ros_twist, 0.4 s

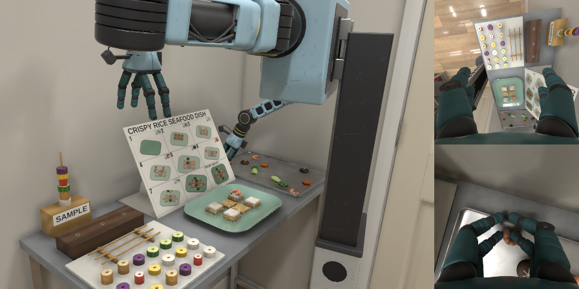R 430 -480 26, 42 2 -91, 5 -100 0, 6, tips 19 -12 130, 19 11 129, -19 13 130, -19 -13 130. L 341 240 390, 0 0 -100, 93 -36 0, 112, tips 19 66 131, 19 -66 131, -19 -66 131, -19 66 131. Base. Camera -134 899 560, 38 -87 -30, -91 -41 4

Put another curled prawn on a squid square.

right_twist: {linear: {x: 0.001, y: 0.000, z: 0.036}, angular: {x: 0.00, y: 0.00, z: 0.00}}
right_gripper: {position: 0.000}
right_thumb: {thumb_x: 0.000, thumb_y: 0.006, thumb_z: -0.001}
right_index: {index_x: 0.000, index_y: -0.006, index_z: -0.001}
right_middle: {middle_x: 0.000, middle_y: -0.006, middle_z: 0.000}
right_ring: {ring_x: 0.000, ring_y: 0.005, ring_z: 0.000}
left_twist: {linear: {x: 0.001, y: -0.002, z: 0.000}, angular: {x: 0.00, y: 0.00, z: 0.00}}
left_gripper: {position: 0.112}
left_thumb: {thumb_x: 0.000, thumb_y: 0.000, thumb_z: 0.000}
left_index: {index_x: 0.000, index_y: 0.000, index_z: 0.000}
left_middle: {middle_x: 0.000, middle_y: 0.000, middle_z: 0.000}
left_ring: {ring_x: 0.000, ring_y: 0.000, ring_z: 0.000}
cmd_vel: {linear: {x: 0.000, y: 0.000}, angular: {z: 0.000}}
